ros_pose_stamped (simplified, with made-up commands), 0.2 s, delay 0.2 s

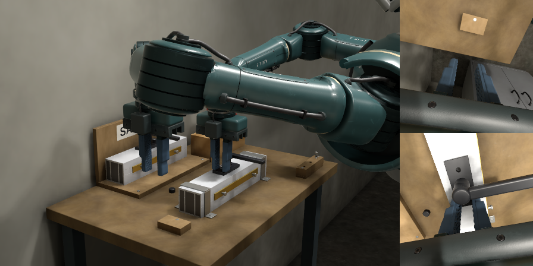R 439 22 79, 0 0 -100, -100 -1 0, 18. L 435 266 151, -1 0 -100, -100 0 1, 28. Base. Camera -158 971 497, 54 -79 -29, -82 -57 0
right_pose: {position: {x: 0.4386, y: 0.0215, z: 0.0786}, orientation: {x: 0.710, y: -0.705, z: -0.001, w: 0.000}}
right_gripper: {position: 0.0179}
left_pose: {position: {x: 0.4351, y: 0.2659, z: 0.1507}, orientation: {x: 0.707, y: -0.707, z: -0.001, w: 0.004}}
left_gripper: {position: 0.0283}
base: {forward: 0.0000, left: 0.0000, turn_left: 0.000}

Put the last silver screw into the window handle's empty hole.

right_pose: {position: {x: 0.4384, y: 0.0216, z: 0.0968}, orientation: {x: 0.710, y: -0.705, z: -0.002, w: -0.001}}
left_pose: {position: {x: 0.4351, y: 0.2659, z: 0.1509}, orientation: {x: 0.707, y: -0.707, z: 0.000, w: 0.003}}
base: {forward: -0.0001, left: 0.0000, turn_left: 0.000}
